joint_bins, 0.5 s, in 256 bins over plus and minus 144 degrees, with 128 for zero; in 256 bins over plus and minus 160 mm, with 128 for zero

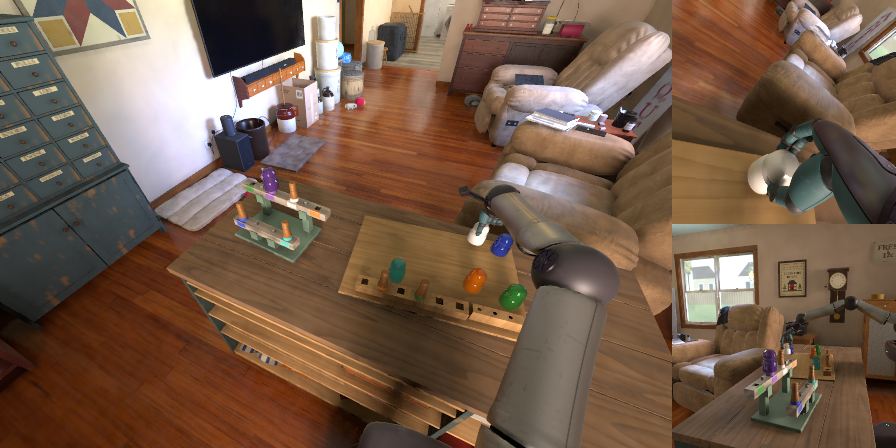R joints 8 65 23 45 -43 40 37, 822 -7 92, 0 0 -100, 97 -26 0, 40, tips 15 20 124, 24 75 125, 5 75 125, -10 43 56, -22 42 51. Torso joints 624. Base. Camera 19 185 735, 66 30 -69, 41 -91 0

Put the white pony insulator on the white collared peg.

128 128 128 128 128 128 128 69 128 128 128 128 128 128 128 128 128 128 128 128 128 128 128 128 128 194 128
